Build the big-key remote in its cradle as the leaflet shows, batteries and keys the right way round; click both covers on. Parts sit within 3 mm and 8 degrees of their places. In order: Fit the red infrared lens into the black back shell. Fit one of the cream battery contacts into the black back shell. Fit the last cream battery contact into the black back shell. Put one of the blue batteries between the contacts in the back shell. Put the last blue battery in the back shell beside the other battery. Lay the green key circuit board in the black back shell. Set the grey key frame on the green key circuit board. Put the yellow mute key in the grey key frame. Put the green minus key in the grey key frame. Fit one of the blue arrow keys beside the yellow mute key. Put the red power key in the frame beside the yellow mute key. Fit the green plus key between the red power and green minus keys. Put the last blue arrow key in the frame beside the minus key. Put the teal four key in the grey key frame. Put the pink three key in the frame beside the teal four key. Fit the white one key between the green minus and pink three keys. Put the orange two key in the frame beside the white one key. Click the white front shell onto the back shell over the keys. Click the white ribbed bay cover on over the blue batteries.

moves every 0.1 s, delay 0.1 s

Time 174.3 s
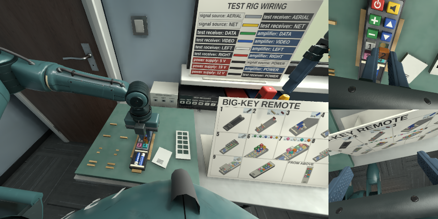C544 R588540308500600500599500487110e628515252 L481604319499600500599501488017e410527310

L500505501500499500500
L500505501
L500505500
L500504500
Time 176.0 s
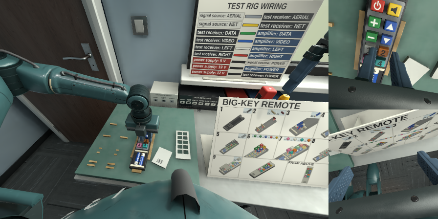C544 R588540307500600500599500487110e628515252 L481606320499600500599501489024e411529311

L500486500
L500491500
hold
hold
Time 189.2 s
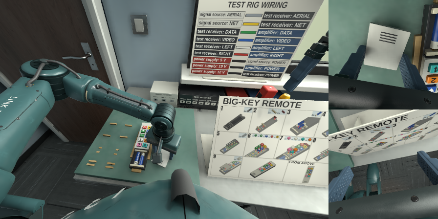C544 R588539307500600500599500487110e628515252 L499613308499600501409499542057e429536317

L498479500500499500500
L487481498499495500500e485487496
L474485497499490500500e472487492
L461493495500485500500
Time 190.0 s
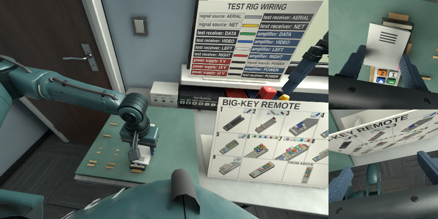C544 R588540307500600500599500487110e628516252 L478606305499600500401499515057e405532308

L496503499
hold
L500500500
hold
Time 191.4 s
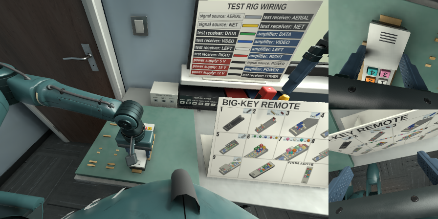C544 R588540307500600500599500487110e628516252 L476610305498600500401498512057e406534309

L500505500
L500505500
L500506500
L500508500
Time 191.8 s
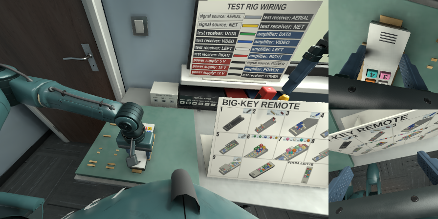C544 R588540308500600500599500487110e628516252 L476611305498600500401498512057e406535309

L500510500
L500512500
L500513500
L500501501
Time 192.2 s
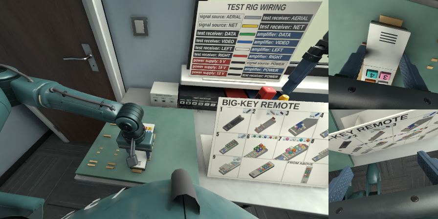C544 R588540308500600500599500487110e628516253 L476612305497600501401497512057e406536309

L500500500
hold
hold
hold
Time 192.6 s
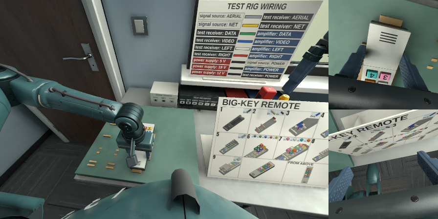C544 R588540307500600500599500487110e628516252 L476612305498600501401497512057e406536309

hold
hold
L500499500
L500497500
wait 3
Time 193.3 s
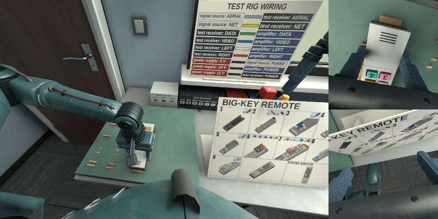C544 R588540307500600500599500487110e628516252 L476611305498600500401498512057e406535309

L500501500
L500503500
hold
L500501500499500500510
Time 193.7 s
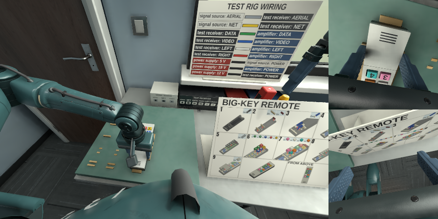C544 R588540308500600500599500487110e628516252 L476612305498600501401498512057e406536309

L500501500499500500507
hold
hold
L500499500
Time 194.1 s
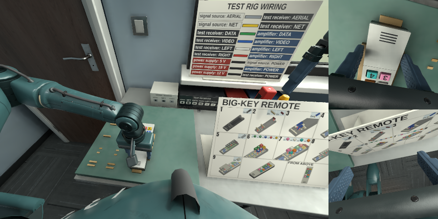C544 R588540307500600500599500487110e628516252 L476612305498600500401498512064e406536309

L500492500
L500484501500500500540
L499479505500500500540
L498475511500500499540
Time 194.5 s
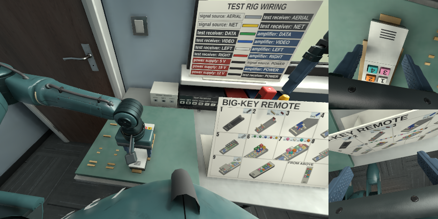C544 R588540307500600500599500487110e628516252 L476607305498600500401498512072e405534308

L497468516500500499533
L496462520
L495458522e495479493
L496460521e496480494
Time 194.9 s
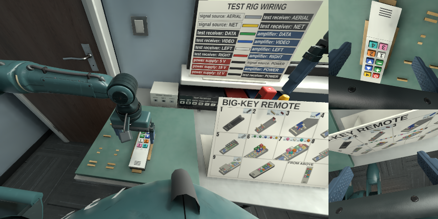C544 R588540307500600500599500487110e628516252 L475592313499600500401499512108e402528306

L497470516
L498480511
L499489506
L499496502
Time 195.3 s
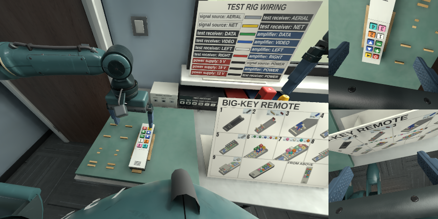C544 R588541307500600500599500487110e628516252 L473580319499600500401499512110e401522304

hold
hold
hold
hold
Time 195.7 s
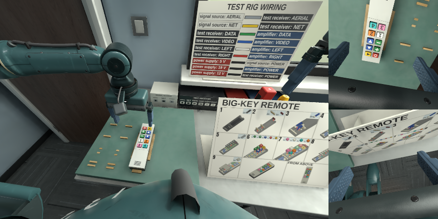C544 R588540307500600500599500487110e628516252 L473580319499600500401499512110e401522304

hold
hold
hold
hold
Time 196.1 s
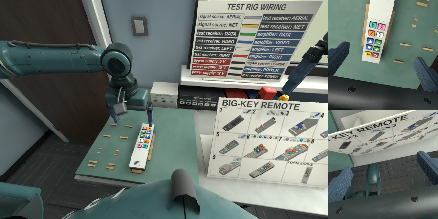C544 R588540307500600500599500487110e628516252 L473580319499600500401499512110e401522304

done
